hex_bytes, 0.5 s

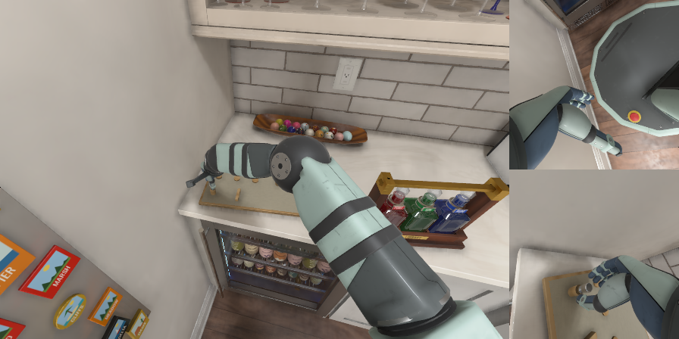R -148 578 514, 0 100 -1, -45 1 89, 34, tips 13 16 105, 17 62 106, 4 63 105, -10 63 103. L -174 1084 -157, 16 79 -59, 21 -61 -77, 81, tips 13 10 103, 18 -89 104, 3 -89 105, -11 -90 102. Base. Head -15 45. Camera 1564, 0 71 71, 100 0 0

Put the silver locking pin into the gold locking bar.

7FC7FF832800800800B037FE83D8008007A77F38007BF8018007B2800800800800800800800000800800800800800800800800800800800800800800800800800
